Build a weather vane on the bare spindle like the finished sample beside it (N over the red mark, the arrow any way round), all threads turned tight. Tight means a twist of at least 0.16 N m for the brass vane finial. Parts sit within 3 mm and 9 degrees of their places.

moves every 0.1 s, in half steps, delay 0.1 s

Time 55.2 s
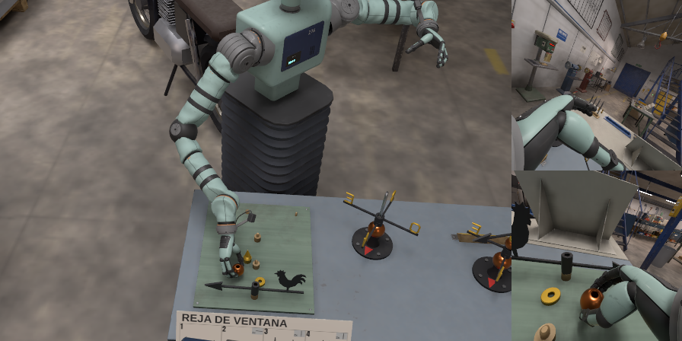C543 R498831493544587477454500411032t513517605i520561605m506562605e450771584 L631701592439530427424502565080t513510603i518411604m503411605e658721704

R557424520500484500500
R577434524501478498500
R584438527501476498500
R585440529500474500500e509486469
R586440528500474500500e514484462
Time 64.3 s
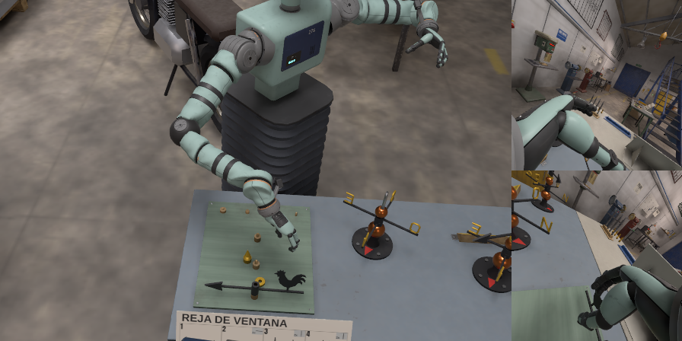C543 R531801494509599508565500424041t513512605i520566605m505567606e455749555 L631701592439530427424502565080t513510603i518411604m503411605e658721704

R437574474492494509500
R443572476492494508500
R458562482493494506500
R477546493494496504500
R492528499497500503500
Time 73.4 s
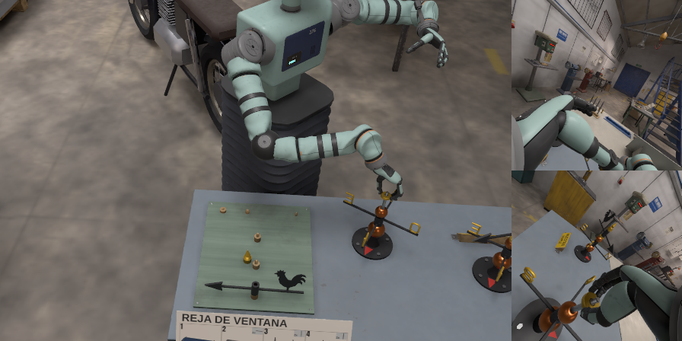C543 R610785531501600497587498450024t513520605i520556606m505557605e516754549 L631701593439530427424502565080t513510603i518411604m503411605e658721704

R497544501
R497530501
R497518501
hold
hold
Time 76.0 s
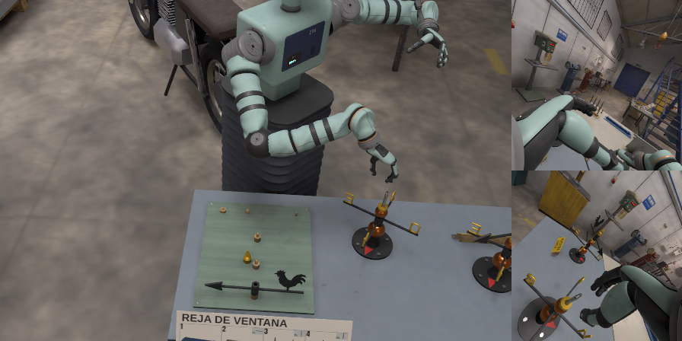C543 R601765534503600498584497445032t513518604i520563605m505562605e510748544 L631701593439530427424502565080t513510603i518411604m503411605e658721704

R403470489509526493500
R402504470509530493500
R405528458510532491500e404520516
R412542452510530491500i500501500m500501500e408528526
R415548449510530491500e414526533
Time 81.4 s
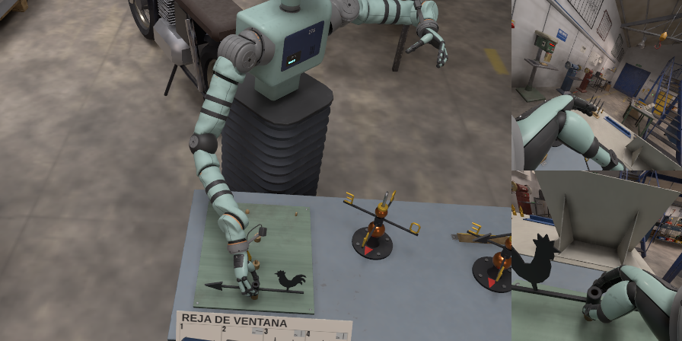C543 R511829475552584483469500405020t513526605i520557605m505560605e467773571 L631701592439530427424502565080t513510603i518411604m503411605e658721704

Rt501511496i499493499m500494498
hold
Rt501512496i499493498m500494498
Rt501512496i499493498m499493498
Rt501513496i499493498m499492498
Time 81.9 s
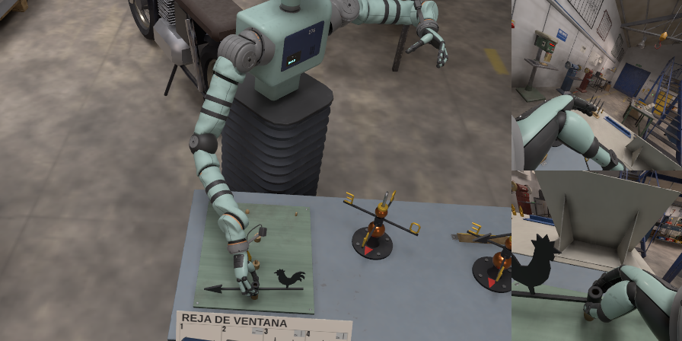C543 R511829475552584483468500405016t513528604i520555605m506558605e467773571 L631701592439530427424502565080t513510603i518411604m503411605e658721704

hold
Rt501513495
R499486502
R499466502
R503440503t501514495i499493498
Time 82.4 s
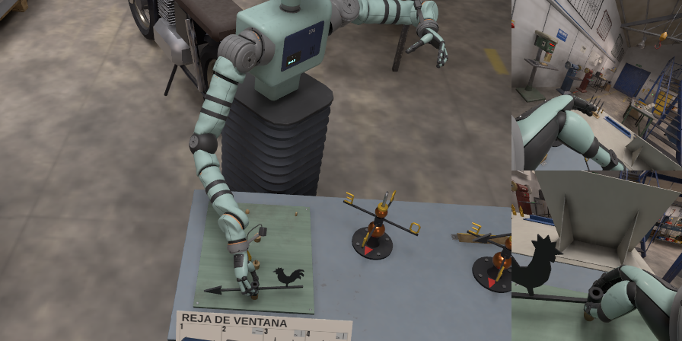C543 R511828475552584483468500405015t513529604i520555605m505558605e467773571 L631701592439530427424502565080t513510603i518411604m503411605e658721704

R508418508500498500500t502516494i499492498m500491497
R527414518500496500500t503518493i499491497m500490496
R553426533501494498500t503519493i499490497m500489496
R570438545501492498500
R577442548501490498500
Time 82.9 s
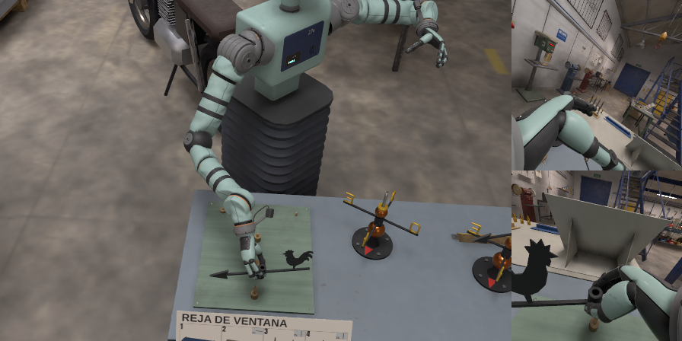C543 R518810479552584484471500404014t512529604i520554605m505558605e463773573 L631701592439530427424502565080t513510603i518411604m503411605e658721704

R581444549501490498500
R581446549501492498500
R579446549499492497500
R577446550499490497500e534508491
R577444548501490498500e540504487
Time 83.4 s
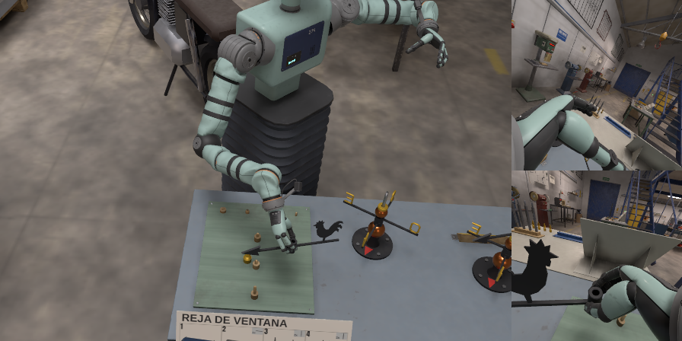C543 R540796492554583488478500402014t512529604i520554605m505558605e471777574 L631701592439530427424502565080t513510603i518411604m503411605e658721704

R577444548501490498500e549506486
R579444549501490498500e556504487
R577448550501490498500e560504486
R577446550501490498500e564500488
R577446548501492498500e570496488
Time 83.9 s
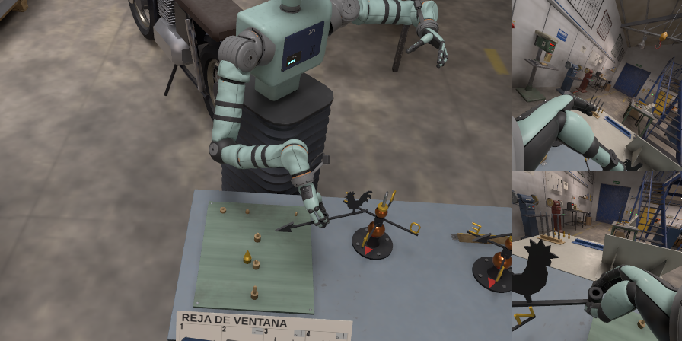C543 R562782505556583493487501401014t512529604i520554605m505557605e485778570 L631701592439530427424502565080t513510603i518411604m503411605e658721704

R576448547501492498500
R574456546500490500500
R566466543500492500500
R556480537501494498500
R549490534501494498500
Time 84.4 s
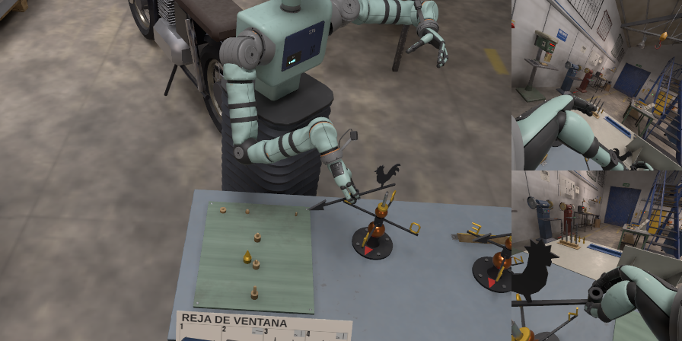C543 R583770518556583498495501400014t512529604i520553605m505558605e504777569 L631701593439530427424502565080t513510603i518411604m503411605e658721704

R551494534501494498500e534494501
R552498535501494498500
R552500535
R546498530499498497500t504519493
R536498524499498497500e519492497
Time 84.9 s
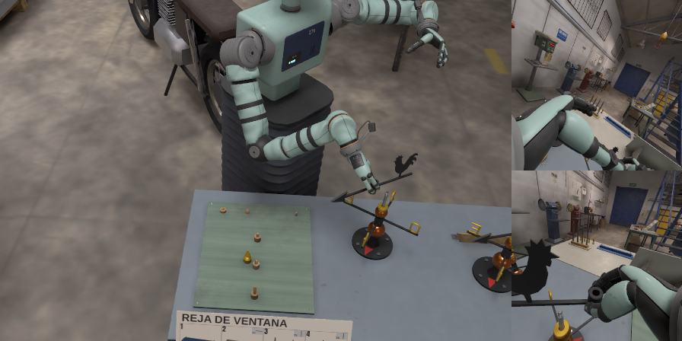C543 R598770527557582501499502400014t512529604i520553605m505558605e515776571 L631701593439530427424502565080t513510603i518411604m503411605e658721704

R522498516e509490489
R508498508e505494493
Re503496497
hold
hold
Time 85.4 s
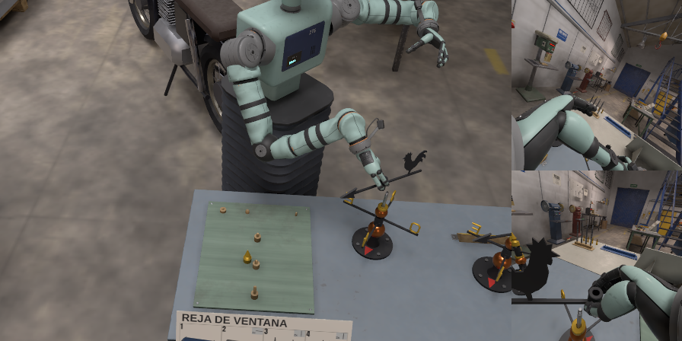C543 R604770531557582501500501400013t513529604i520554605m505557605e517775570 L631701593439530427424502565080t513510603i518411604m503411605e658721704

hold
R497496501500500500500
hold
R496496500
hold
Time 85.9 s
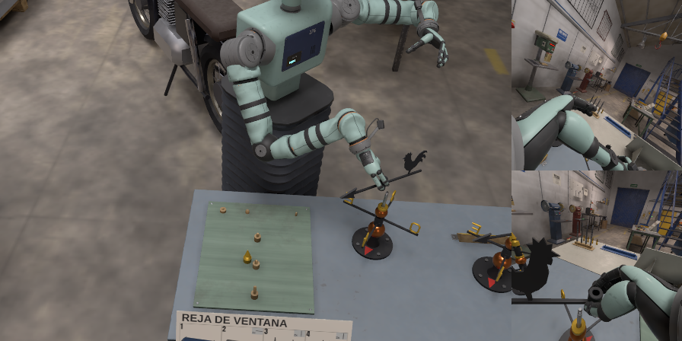C543 R604770531557582501500501400013t513529604i520554605m505557605e517774570 L631701593439530427424502565080t513510603i518411604m503411605e658721704

hold
hold
R514500504498500499500
R528506505
R524508504499500497500
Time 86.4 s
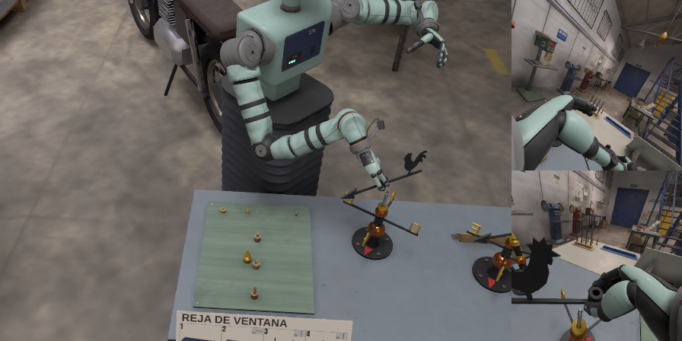C543 R606771531557582501500501400013t513529604i520554605m505557605e518774570 L631701593439530427424502565080t513510603i518411604m503411605e658721704

R512508503
R503508503499500497500
R497510501
R496514500
R496520500
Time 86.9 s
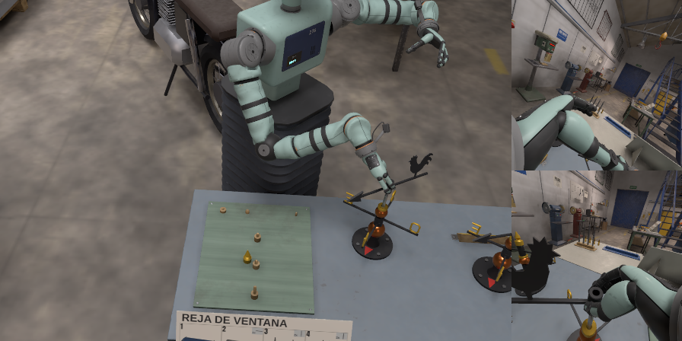C543 R610775531559581500500500400013t513529604i520554605m505557605e519774571 L631701593439530427424502565080t513510603i518411604m503411605e658721704

R497524501
R497530501
R496540500e484504497
R496546500e482504497
R496534500
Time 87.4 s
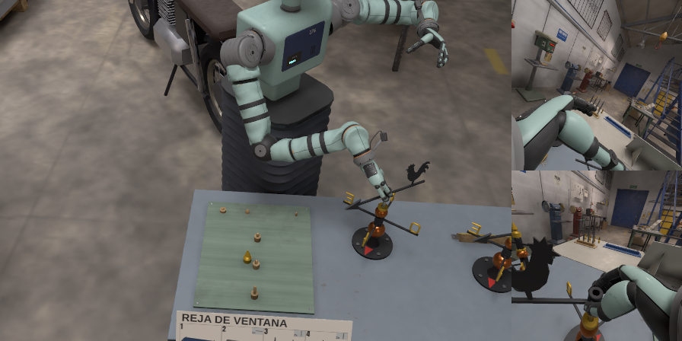C543 R610784531558581500500500400013t513529604i520554605m505557605e516776571 L632701593439530427424502565080t513510603i518411604m503411605e658721704

R496518500
R497506503
hold
hold
R496496500t502518493i498490497m500489496
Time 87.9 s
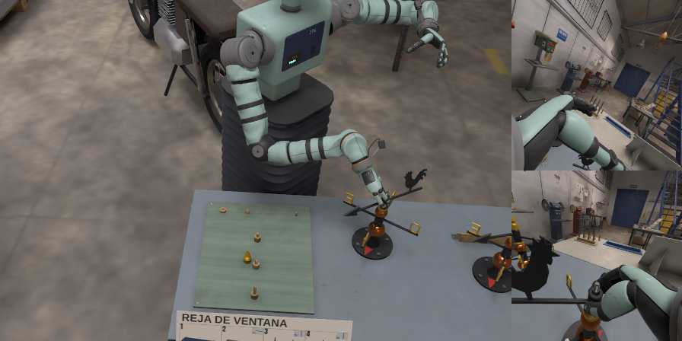C543 R610790531559581500500500400013t513529604i521554605m505557605e514777572 L631701593439530427424502565080t513510603i518411604m503411605e658721704

Rt502514495i498492498m500492497
Rt501505498i499497499m500497499
R497496501t500499500i500501500m500501500
Rt500499500m500501500
Rt500499500i500502500m500502500
Rt500498500i500502500m500502500
Rt500497500i500503500m500503500
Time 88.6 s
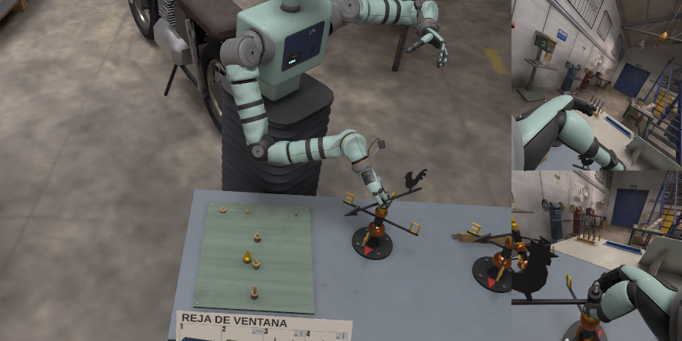C543 R610790531559581500500500400018t513527604i520556605m505559605e514777572 L631701593439530427424502565080t513510603i518411604m503411605e658721704

Rm500502500
Rt500496500i500501500m500499500
Rt500496500
R496494500t500495500i500502500m500499500
R485482500t500495500i500503500m500501500
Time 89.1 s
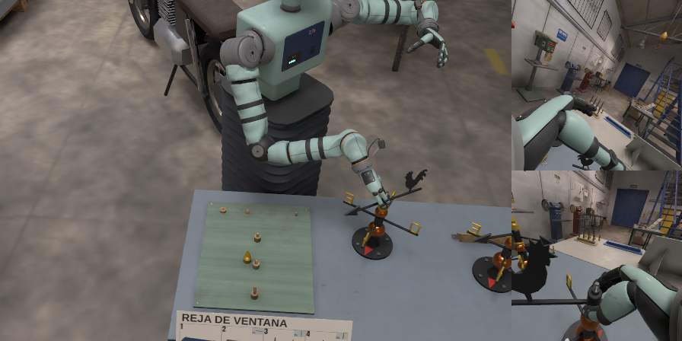C543 R610790531559581500500500400024t513522604i520558605m505561605e514777572 L631701593439530427424502565080t513510603i518411604m503411605e658721704

R472466499
R457446499499500502500t500496500i500503500m500503500
R441436497500500504500e481502494
R422444489501502509500e473502493
R408458481500504515500e471504496
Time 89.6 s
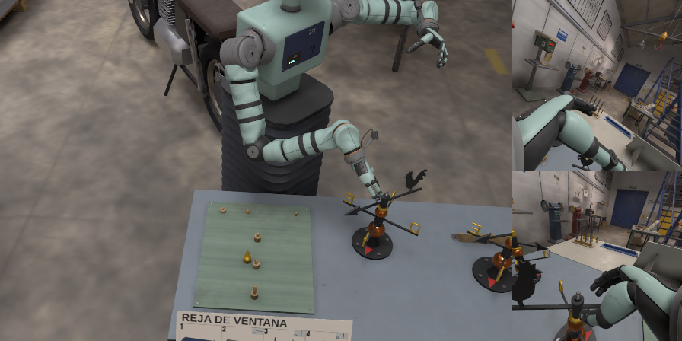C543 R601779531557582500500500400033t513516604i520562605m505563605e510777571 L631701593439530427424502565080t513510603i518411604m503411605e658721704

R405466479501506518500e471504496
R403472477501506518500
R402486476500504520500
R399500477500504520500
R401516478501506518500
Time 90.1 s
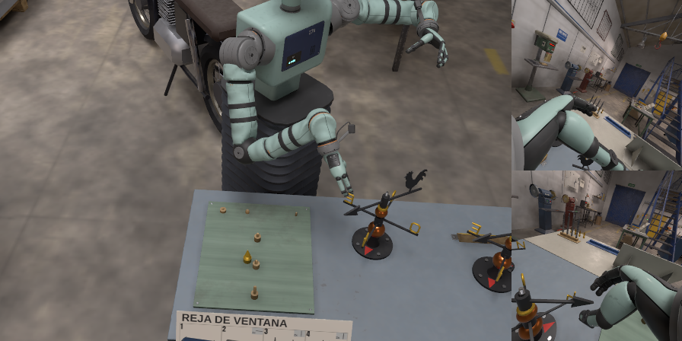C543 R574772525544590498496500400035t513516604i520563605m505564605e501779571 L631701593439530427424502565080t513510603i518411604m503411605e658721704

R405532477501506518500e435504505
R409544479501504518500e423500507
R413552480501504518500e423496513
R416554482502506516500e426494516
R418556483502504516500
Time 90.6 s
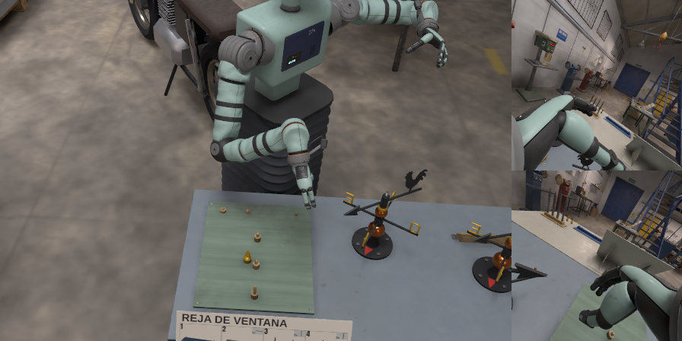C543 R548782519529596497492500400035t513516604i520563605m505564605e482780574 L631701593439530427424502565080t513510603i518411604m503411605e658721704

R418556483502504516500
R417554480501504513500
R417556480501504513500
R416556482501504513500
R418556483503504514500e449478513
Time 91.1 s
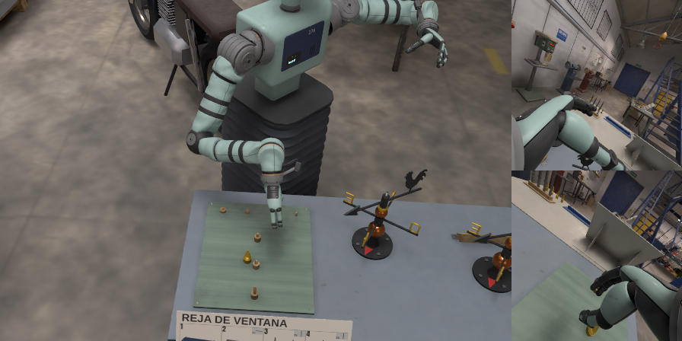C543 R525799514515599498488500401035t513516604i520563605m505564605e463777580 L631701593439530427424502565080t513510603i518411604m503411605e658721704

R420556484503504514500e455478509
R428558485501504513500e467486512
R440560488500504511500e479492509
R462548493501502509500
R484532497500502506500
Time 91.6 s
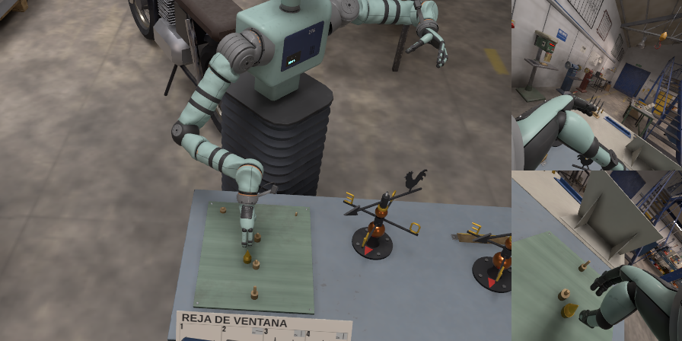C543 R504816509503600500484500401035t513516604i520563605m505564605e452772583 L631701592439530427424502565080t513510603i518411604m503411605e658721704

R496516500
R497504501
hold
R499498502
hold
hold
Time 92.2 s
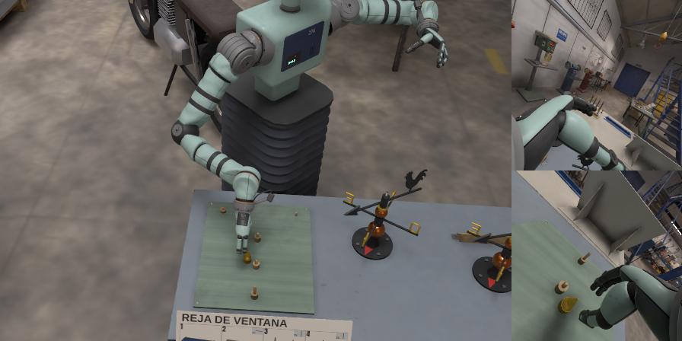C543 R502821508500600500483500401035t513516604i520563605m505564605e452773584 L631701593439530427424502565080t513510603i518411604m503411605e658721704

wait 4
R501496503
hold
hold
hold
R508512501
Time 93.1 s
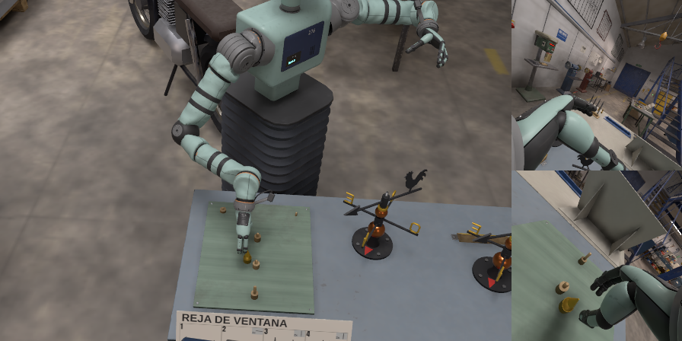C543 R502821509500600500483500401035t513516604i520563605m505564605e452773584 L631701592439530427424502565080t513510603i518411604m503411605e658721704

R516528498
R513540499
R508546501
R504544502
R499540502500500500500t500502500i500498500m500497500
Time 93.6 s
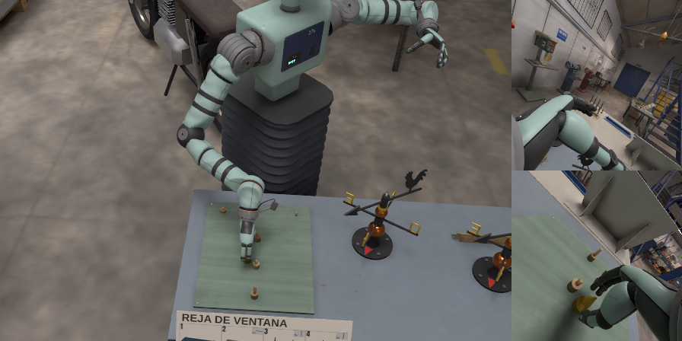C543 R505831508500600500483500401035t513516604i520563605m505564605e456775584 L631701592439530427424502565080t513510603i518411604m503411605e658721704

R499530502t500506499i499497499
R499516502t500502500i500498500m500498500
R499506502t500506499i499497499m500498499
Rt500498500i500500501m500500501
Ri500501500m500500501
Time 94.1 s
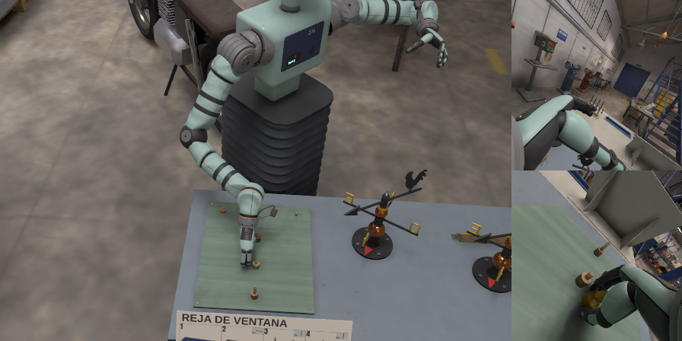C543 R505838508500600500483500401027t513520604i520560605m505560605e458777584 L631701592439530427424502565080t513510603i518411604m503411605e658721704

Rt500500501i500499501m500498501
Rt500503501i500495500m500494500
hold
Ri500498500m500498499
Rt500506498i500497499m500497498
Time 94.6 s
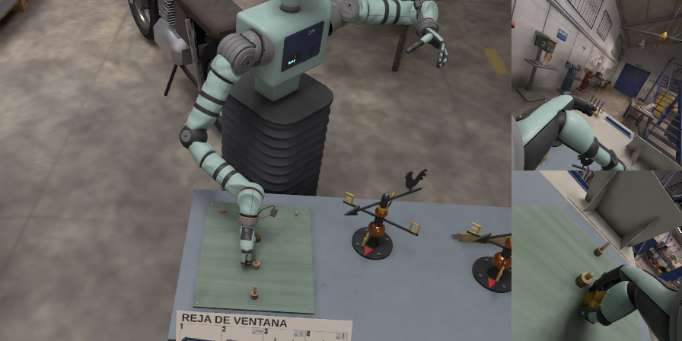C543 R505838508500600500483500401023t513521605i520556605m505556606e458777584 L631701592439530427424502565080t513510603i518411604m503411605e658721704

Rt501515496i499493498m500493497
Rt502520493i499490497m500490496
Rt502520493i499490497m499489496
Rt502521493i499489497m499488496
hold
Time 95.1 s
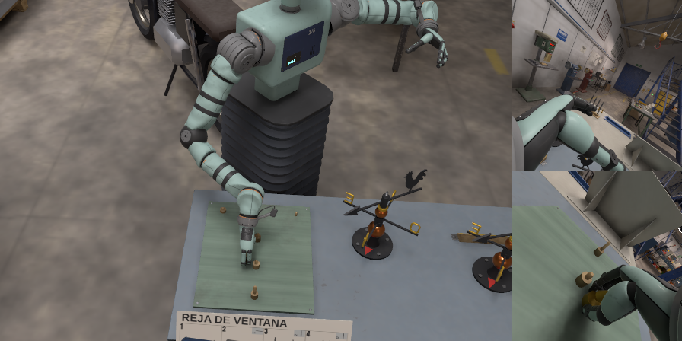C543 R505838508500600500483500401018t514524604i520555605m505555605e458777584 L631701592439530427424502565080t513510603i518411604m503411605e658721704

Rt501520493
Rt501518494i498492497m500490496
Rt500515495i498493498m500492497
R499494502t500512497i499495499m500494498
R499478502t500511497i499495499e492492494
R501456503500498500500t500510498
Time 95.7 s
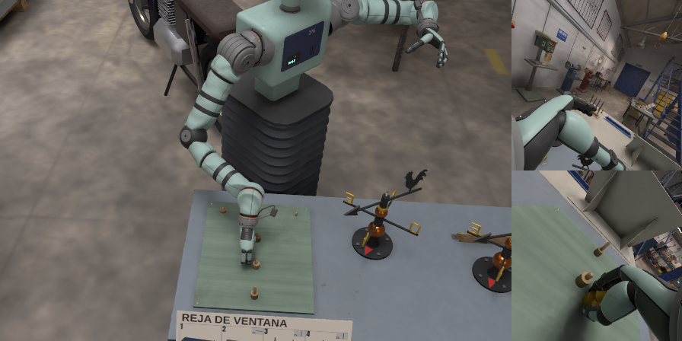C543 R505837508500600500483500401019t513523604i520555605m505555605e458777584 L631701592439530427424502565080t513510603i518411604m503411605e658721704

R512436503500492500500t500509498i499496499m500495498
R524426506500486500500t500509498
R540434508500476500500t500508498i500497499m500496498
R555448513500468500500t500507498m500496499
R562454513500466500500
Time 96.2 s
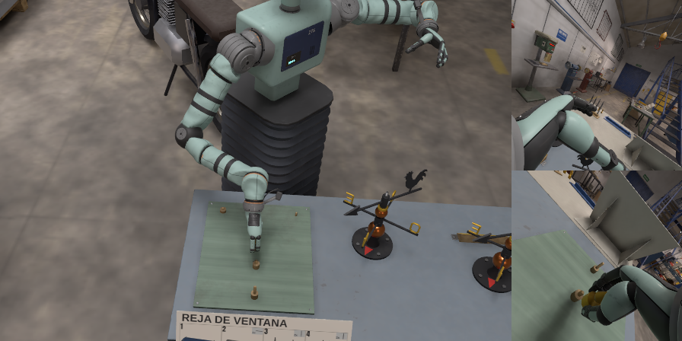C543 R512821509500600500498500400019t513523605i520555605m505555605e455773581 L631701593439530427424502565080t513510603i518411604m503411605e658721704

R562456513501464498500t500508498
R562454513501464498500t500510497i499496499m500494498
R559454514500464500500t500511497e510478461
R559456514503464499500t500512497i499494498m500493497
R562454513503464499500
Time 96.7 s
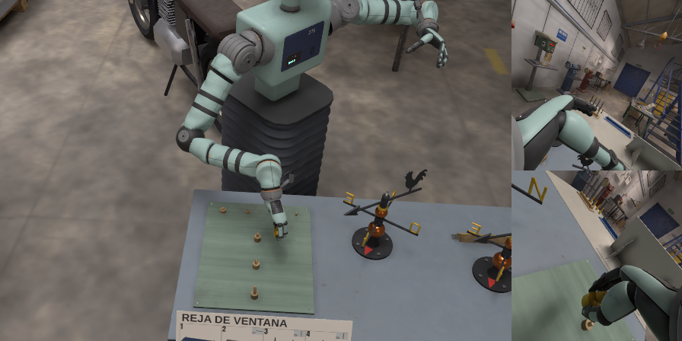C543 R530809513499600500532500405019t513523604i520555605m505555606e457769573 L631701592439530427424502565080t513510603i518411604m503411605e658721704

R562454513501464498500
R562454513501462498500t501513497
R562454513501464498500
R562454513501464498500
R561454515501464498500i499495499
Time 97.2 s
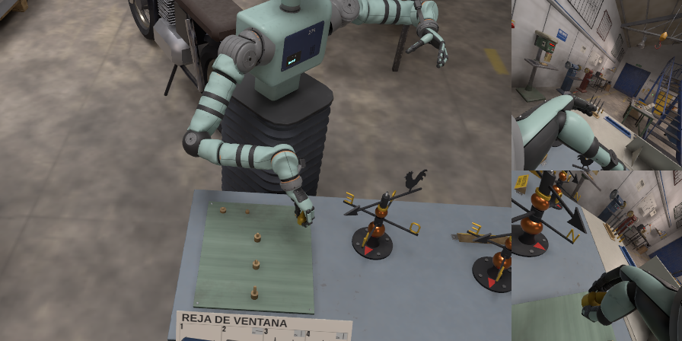C543 R547797516500600500562500422019t513523604i520554605m505555605e463764562 L631701592439530427424502565080t513510603i518411604m503411605e658721704

R560454512500464500500
R560454512500464500500t501511497m500494498
R562454513501464498500i499495499
R562454513501464498500t500509498i500496499m500495499
R559454514501464498500
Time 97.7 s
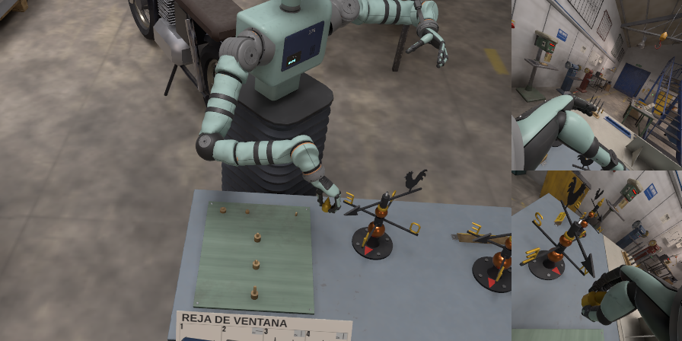C543 R565786520499600500586501448019t513523605i520554605m506555605e475759552 L631701592439530427424502565080t513510603i518411604m503411605e658721704

R559454514501464498500t500508498
R561456515500464500500t500506498i499497499m500496498
R562460513500464500500t500505499i499498500m500497499
R562466513501466498500t500504499i499499500
R559476514501470498500t501508498i499497499m500496498
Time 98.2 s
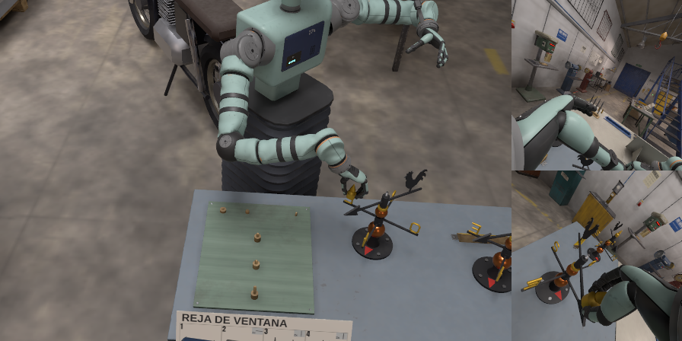C543 R582775523499600500598501481020t513522604i520555606m506555606e490752545 L631701592439530427424502565080t513510603i518411604m503411605e658721704

R555486514499472497500
R557492513499470497500i500497499e568498505
R561496515500470500500t500510498i500496499m499495499
R561498515500474500500t501513497i499494499m499493498
R559500514499480497500t501514496i499494498
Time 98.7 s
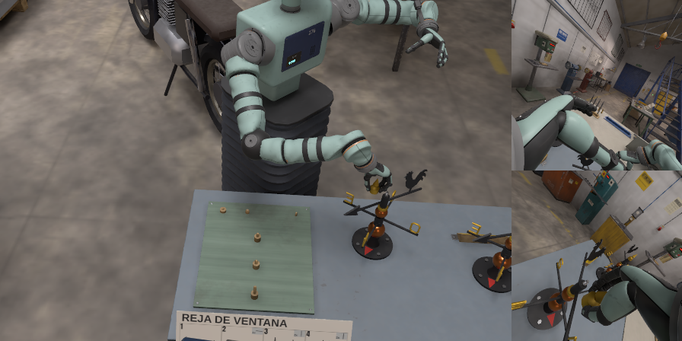C543 R599773526499600501600501510019t513523604i520555605m505555606e509750544 L631701593439530427424502565080t513510603i518411604m503411605e658721704

R549500512499488497500t501512497
R533500510t500510498i499495499m500494498
R516498504t500509498i499496499
R506496502498500499500t500508498m500495498
Rt500507498i500497499m500496498
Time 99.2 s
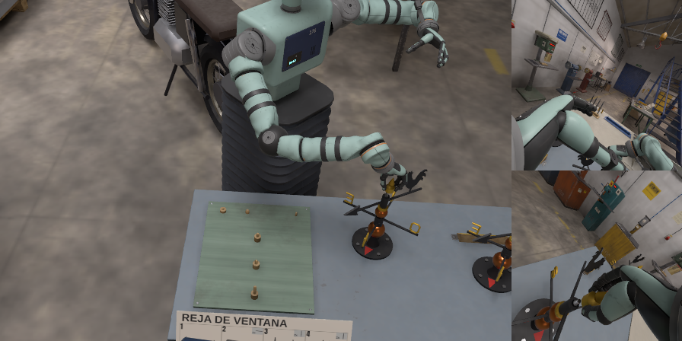C543 R610774528500600501598500517019t513523605i520554605m505555606e521747547 L631701593439530427424502565080t513510603i518411604m503411605e658721704

Rt500505499m500497499
Ri500498499
Rt500507498i499497499m500496499
Rt500508498
Rt500509497i499496499m500495498
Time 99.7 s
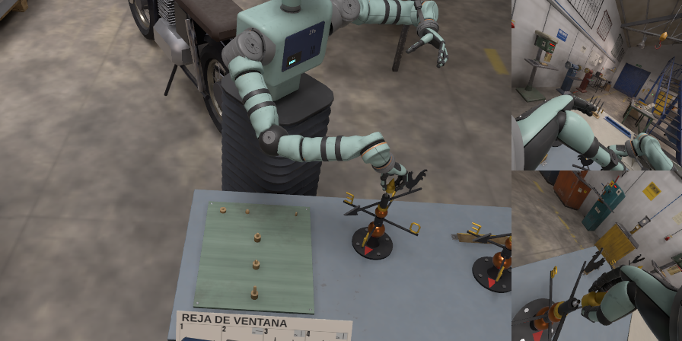C543 R610774528500600500598500517020t513522605i520554605m505555606e521747547 L631701593439530427424502565080t513510603i518411604m503411605e658721704

Rt500511497i500495499m500494498
hold
Rt501514496i499494498m500492497
R496496500
Rt501513497
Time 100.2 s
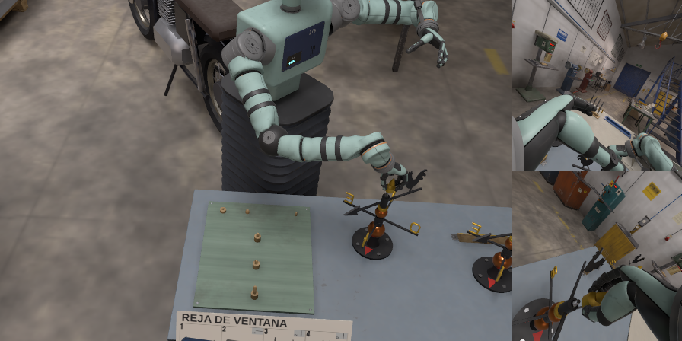C543 R610774528500600500598500517019t513523604i520554605m505555606e521747547 L631701593439530427424502565080t513510603i518411604m503411605e658721704

Ri499495499m500493497
hold
hold
R495504511t500511497m500494498
R495512517t500509498i499496499m500495498
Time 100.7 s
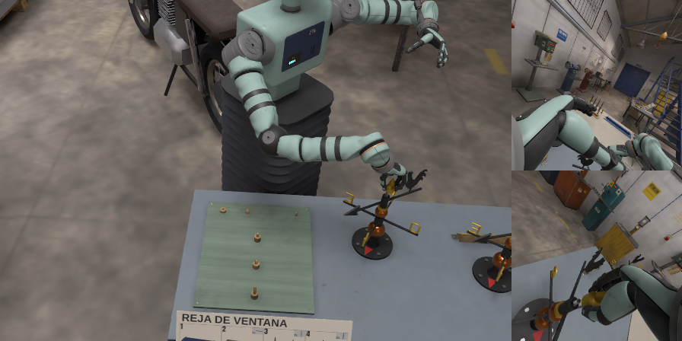C543 R610774528500600500598500517019t513523604i520554605m506555606e521747547 L631701593439530427424502565080t513510603i518411604m503411605e658721704

R496512514t500508498
R498510506t500507498i500497499
R497510501m500496498
R497510501
R497510501t501509498m499495499
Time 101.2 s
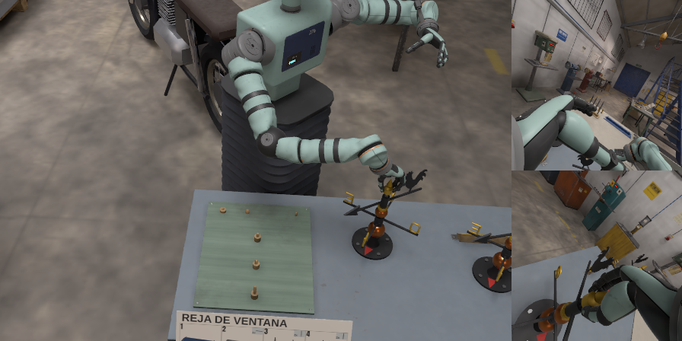C543 R610778531500600500598500517019t513523604i520554605m506555605e520750548 L631701593439530427424502565080t513510603i518411604m503411605e658721704

R497508501500502500500t501512497i499495499m499493498
R497504503500514500500t501514496i499494498
R497500501500532500500t501513497
R496500500500560500500t501512497i499495499
R496500500500586500500i499496499e491522511
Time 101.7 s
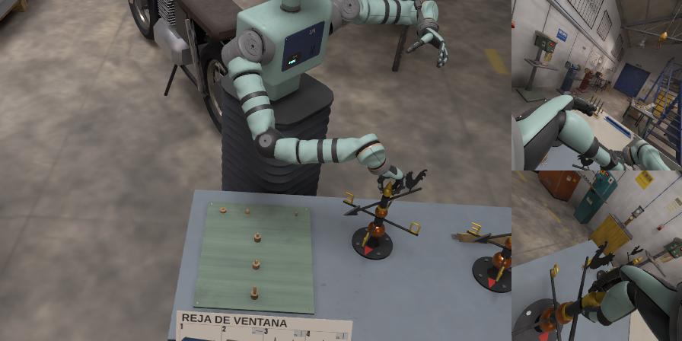C543 R610780531500600500600500499018t512523604i520553605m505555606e518752548 L631701593439530427424502565080t513510603i518411604m503411605e658721704

R496502500500596500500t502511497
R496500500500598500500t502510498m500494498
R496500498499598502500t501509498
R496500498499600502500m500493498
R496500500497600501500
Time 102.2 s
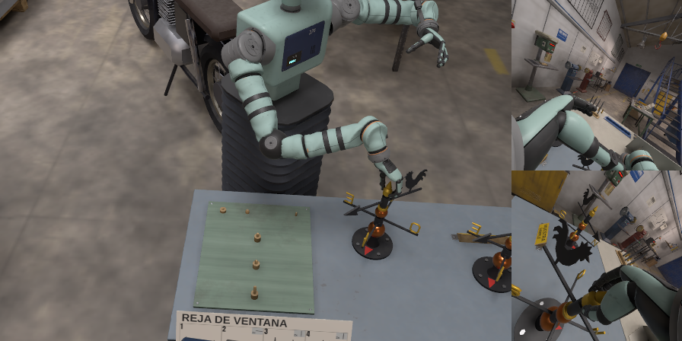C543 R610780531500600501561501421019t514523604i520554605m505555605e522757553 L631701593439530427424502565080t513510603i518411604m503411605e658721704

R496500500497598501500m500494498
R496500500499598502500i499496499
R494500500499600502500m500495498
R495500502497600501500t500509498e583454555
R495500502497594503500t500507498i499498499m500497499e573430527
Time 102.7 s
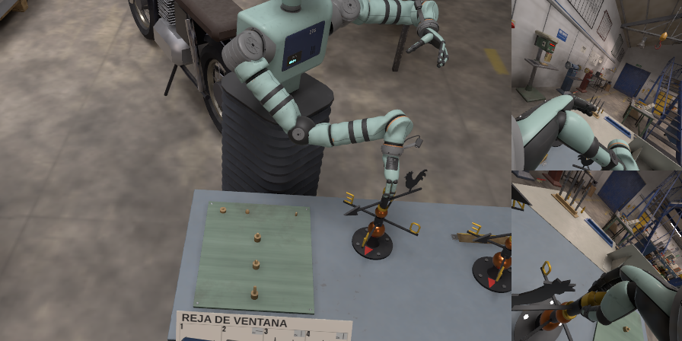C543 R610780530501600502471502404019t514522605i520554605m506555605e544757571 L632701593439530427424502565080t513510603i518411604m503411605e658721704

R495500502498570504500t500502500i500499500m500499500
R495500502499544502500t500499500i500501500m500501500e531448504
R494498504498520499500t500499500
R493496501498506499500t500498500i500502500m500502500
R495496502t500498500i500502500m500502500
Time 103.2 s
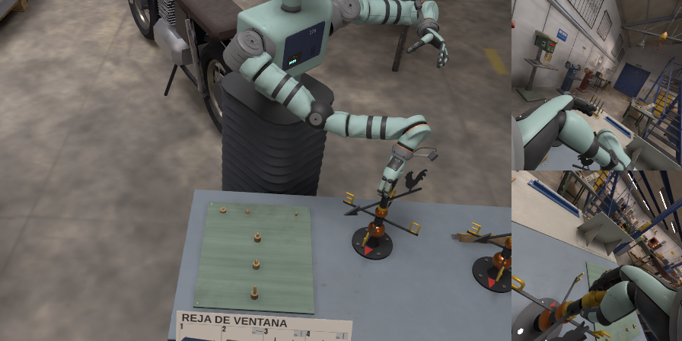C543 R610781530500600500430500428023t513520605i520555605m506556605e556744575 L631701593439530427424502565080t513510603i518411604m503411605e658721704

Rt500497500i500504500m500503500
Ri500503500
R496498500500498500500m500502500
R496496500500486500500t499500500
R496494500501468498500e473528482
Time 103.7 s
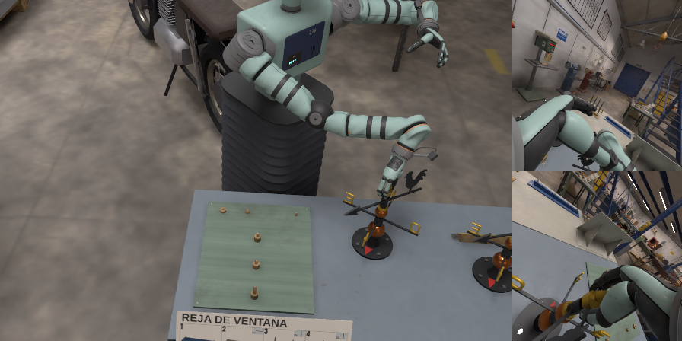C543 R610780531500600500432500427029t513518605i520559605m506560605e556744575 L632701593439530427424502565080t513510603i518411604m503411605e658721704

R496494498501442498500
R496496498500418500500i500501500e426538438
R495500502500406500500
R495500502502402501500
R497498501503402499500
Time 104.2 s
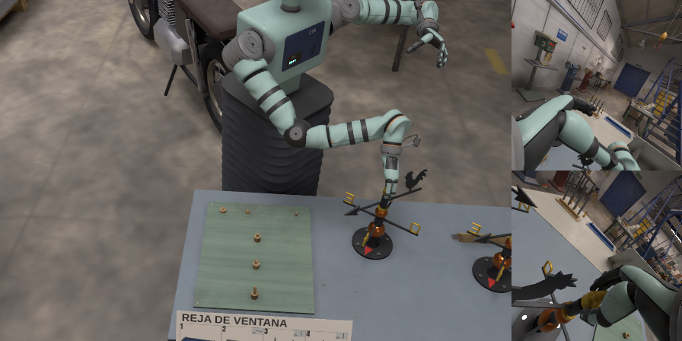C543 R609780530500600499494499400029t513518605i520560605m506560605e540754563 L631701593439530427424502565080t513510603i518411604m503411605e658721704

R497498501503404499500
R498496499503404499500
R498496499503402499500
R498494499503402499500
R497494497503404497500
